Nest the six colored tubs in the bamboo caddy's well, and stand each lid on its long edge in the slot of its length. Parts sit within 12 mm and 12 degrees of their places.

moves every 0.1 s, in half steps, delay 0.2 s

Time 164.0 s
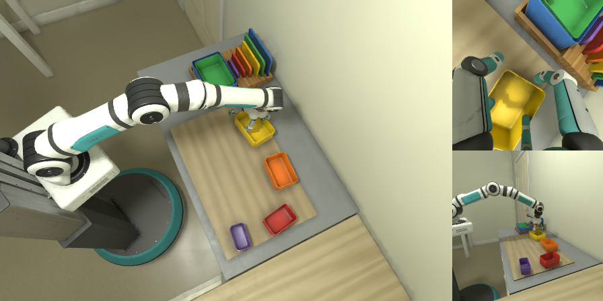C569 R530751391477591535595513529135t500426647i529491647m544561647r451559647l424480647e455654341

hold
R496494499
R496484499
R494456504
R487432514
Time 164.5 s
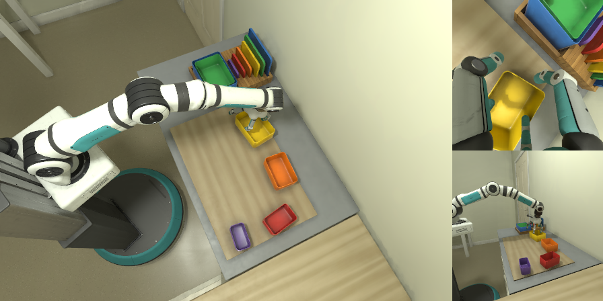C569 R529751391477591535595513529136t500426647i529491647m544561647r450560647l423480646e455654341

R469416542503502499500
R447416568503504499500
R433428591503506499500
R425446601504506499500
R421460606505506498500
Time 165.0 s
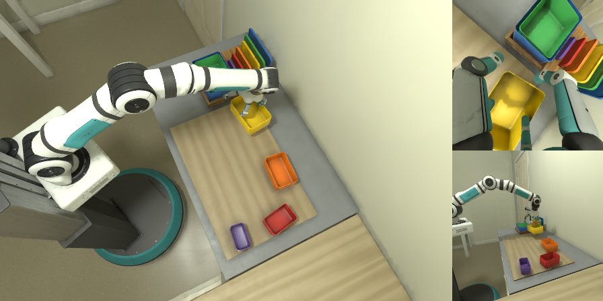C569 R522733402478590537595512527136t500426647i529491647m544561647r450560647l423480646e448642343

R421466606505506498500
R421470606505506498500
R421476606505506498500
R421482606505506498500
R425492601504504499500
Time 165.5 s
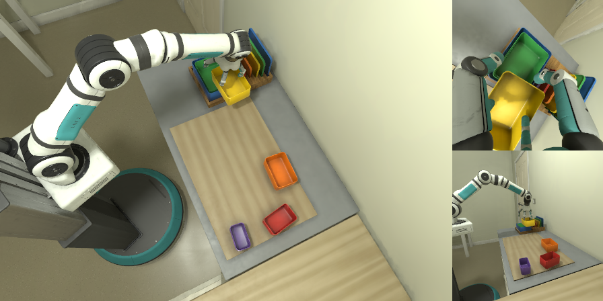C569 R501723431482589542597509522136t500426647i529491647m544561647r450560647l423480646e434631352

R442508577503502499500
R461522552
R481522523
R494514504
R499506496
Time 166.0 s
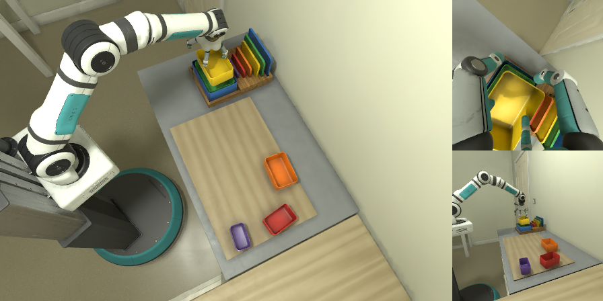C569 R486725452484588544598508520136t500426647i529491647m544561647r450560647l423480646e426629360

hold
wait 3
R501498496
hold
hold
hold
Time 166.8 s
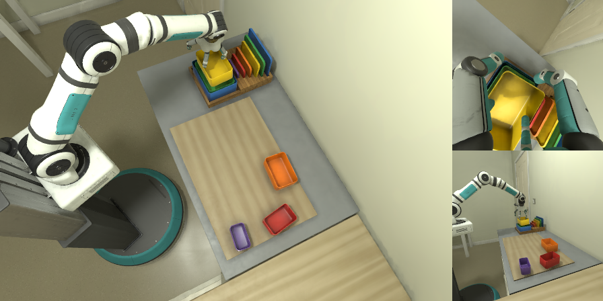C569 R486727452484588544598508520136t500426647i529491647m544561647r450560647l423480646e426630361

R499502497503502499500
R497506501504504499500
R498510499
R497512497
R496510488
R496506482
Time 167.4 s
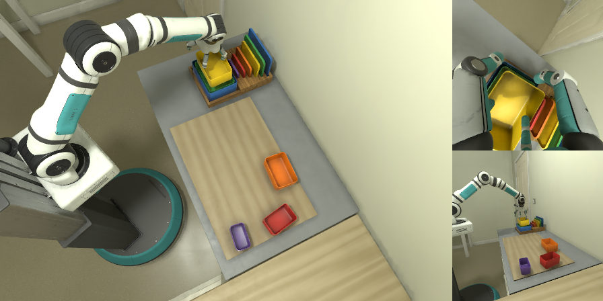C569 R485729453485587546598507518136t500426647i529491647m544561647r450560647l423480646e426630361

R496508486
R498516495
R502528505496500501500
R505540510492500504500
R507550509490500505500
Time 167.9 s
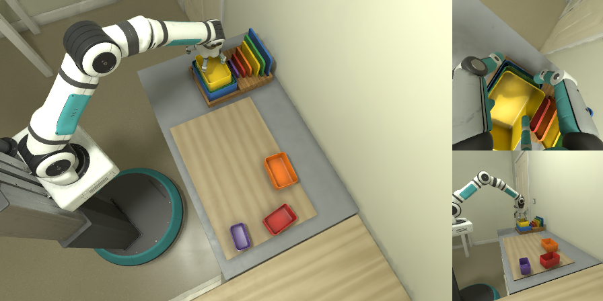C569 R485733451485587546598507518136t500426647i529491647m544561647r450560647l423480646e427630361

R508552507490500505500
R508544503492500504500
R503532497
R502518494
R500510494
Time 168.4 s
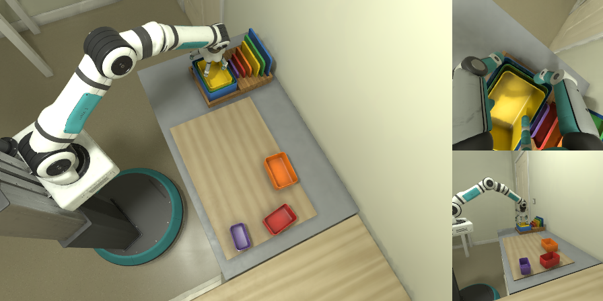C569 R487746453481590539598513517136t500426647i529491647m544561647r450560647l423480646e432640367

hold
hold
hold
Rr514490502l518501502
Rr515489502
Rr512490502l515501502
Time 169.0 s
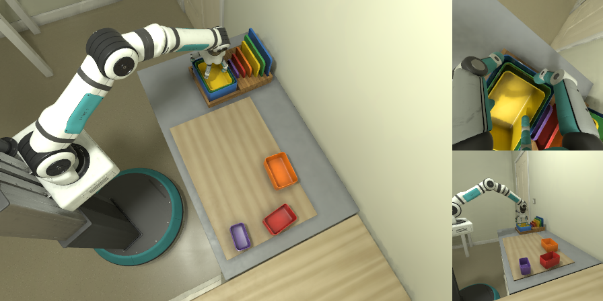C569 R487748452482590539598513517136t500426647i529491647m544561647r450560647l423480646e433642367

R501498498r506494501l508501501
hold
Rr501499500
R499498497
hold
hold
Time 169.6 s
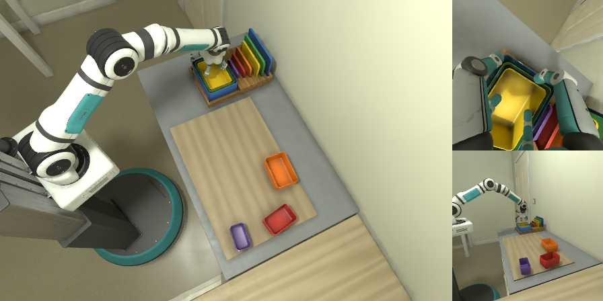C569 R487748453482590539598512517124t500426647i529491647m544561647r465549649l442481649e433642367

R499488497
R501476496
R510460482501502498500
R523450464499504497500
R548452434496512494500
R569466405491524489500
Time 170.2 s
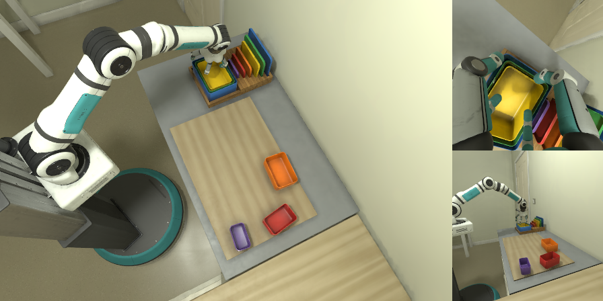C569 R488743450483590539598512516124t500426647i529491647m544561647r464549649l442481649e432640366

R580478390490538480500
R580484386488550473500
R580490386492558470500
R582492386496560469500
R582492386501560473500
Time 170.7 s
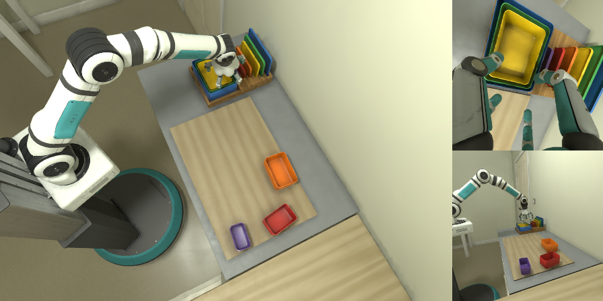C569 R508736425510594534599496484124t500426647i529491647m544561647r464550649l442481649e430628354

R582492386506560477500
R584494385510558482500
R584494385515554486500
R584494385518552491500
R584494385520552496500
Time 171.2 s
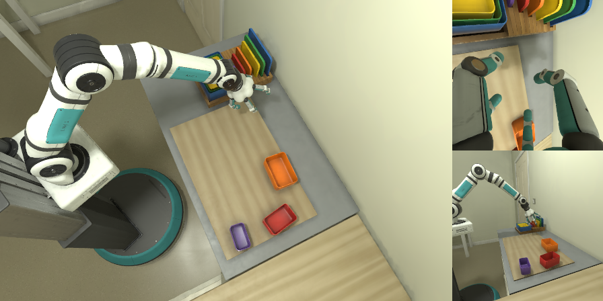C569 R532734395543587523574480436124t500426647i529491647m544561647r464550649l442481649e429622343

R586492386522550503500
R587492384525548509500
R585494383526546511500
R584496385524544515500
R583500389521538514500
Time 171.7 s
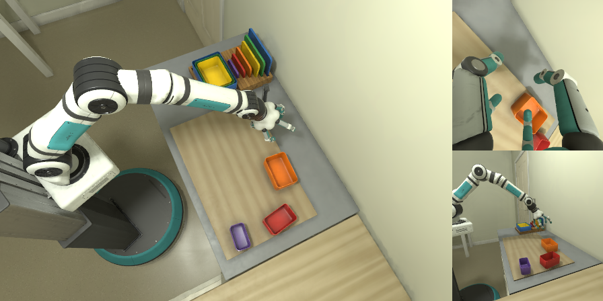C569 R555733365550584519538498407124t500426647i529491647m544561647r464549649l442481649e438626333

R578506396515530512500
R561516415508518507500
R544522439506508502500
R523520465
R508514484501502498500
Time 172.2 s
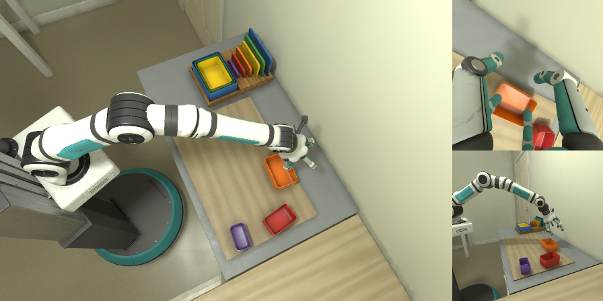C569 R575735339546587518511515402124t500426647i529491647m544561647r464549649l442481649e451641322

R499506497
R497502501
hold
R498498499
Rr505493499l508503499
